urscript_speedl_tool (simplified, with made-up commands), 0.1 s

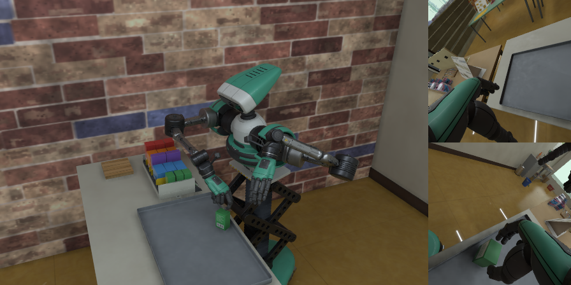R 26 976 1386, -1 100 1, 79 1 -61, 51, tips 15 13 124, 23 79 126, 6 79 125, -10 40 66, -22 39 60. L 165 828 1250, 1 100 -1, 47 0 88, 96, tips 15 12 123, 21 -106 124, 4 -106 125, -13 -107 122, -28 -104 102. Base. Camera 1914, 0 44 90, 100 0 0

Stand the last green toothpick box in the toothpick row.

right: speedl(in_tool([-0.004, 0.010, 0.001, 0.00, 0.00, 0.00]), a=5)
right: rq_move(120)
right: set_thumb([0.000, 0.000, 0.000])
right: set_index([0.000, 0.000, 0.000])
right: set_middle([0.000, 0.000, 0.000])
right: set_ring([0.000, 0.000, 0.000])
right: set_little([0.000, 0.000, 0.000])
left: speedl(in_tool([0.000, 0.000, 0.000, 0.00, 0.00, 0.00]), a=5)
left: rq_move(0)
left: set_thumb([0.000, 0.000, 0.000])
left: set_index([0.000, 0.000, 0.000])
left: set_middle([0.000, 0.000, 0.000])
left: set_ring([0.000, 0.000, 0.000])
left: set_little([0.000, 0.000, 0.000])
set_base([0.000, 0.000, 0.00])
